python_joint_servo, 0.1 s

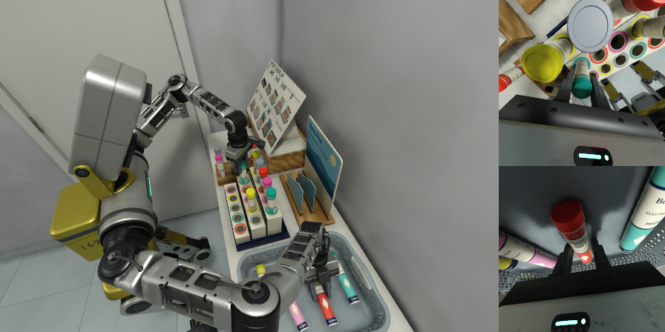R joints 99 45 -123 84 78 -88 -40, 479 -398 34, -9 -53 -85, 99 -16 0, 34. L joints 117 25 -109 99 113 -80 12, 425 74 180, 0 0 -100, -83 -56 0, 31. Torso joints 375. Base. Camera 257 -520 791, 23 67 -70, 92 -39 -8
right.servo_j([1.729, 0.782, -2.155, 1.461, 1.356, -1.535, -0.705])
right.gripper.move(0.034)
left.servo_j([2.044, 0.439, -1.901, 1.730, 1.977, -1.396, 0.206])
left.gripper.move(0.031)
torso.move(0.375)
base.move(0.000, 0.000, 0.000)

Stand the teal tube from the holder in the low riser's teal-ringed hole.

right.servo_j([1.721, 0.780, -2.155, 1.458, 1.353, -1.529, -0.703])
left.servo_j([2.036, 0.439, -1.904, 1.733, 1.968, -1.389, 0.208])
left.gripper.move(0.000)
